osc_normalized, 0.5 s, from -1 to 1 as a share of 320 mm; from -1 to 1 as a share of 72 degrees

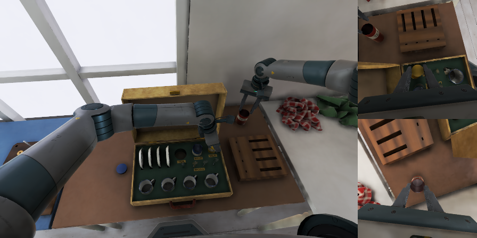R 680 -418 111, 0 0 -100, 50 87 0, 46. L 489 -216 109, 0 -36 -93, -100 0 -1, 39. Base. Head -5 53. Camera 132 -10 802, 60 -5 -80, -9 -100 0

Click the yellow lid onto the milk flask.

[-0.001, 0.001, 0.002, 0.000, 0.000, 0.000, 0.28, -0.001, 0.001, 0.029, 0.000, 0.000, 0.000, 0.55, 0.000, 0.000, 0.000, 0.000, 0.000]
